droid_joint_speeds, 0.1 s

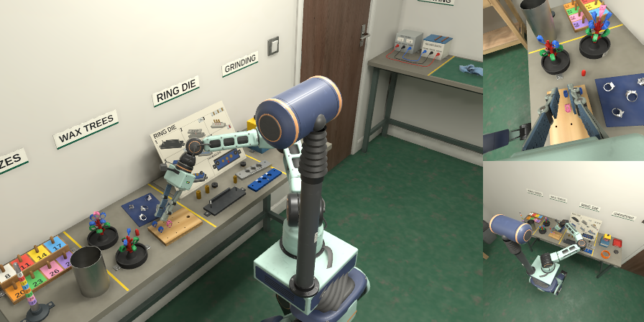R joints 48 83 91 103 123 -57 -43, 524 205 98, 1 65 -76, 100 0 1, 23. Torso joints 289. Base. Camera -562 857 1135, 59 -59 -55, -72 -69 -3

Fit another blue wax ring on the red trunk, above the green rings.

[0.12, 0.11, -0.11, 0.10, -0.09, 0.21, 0.02, 0.83, 0.000, 0.000, 0.000, 0.00]
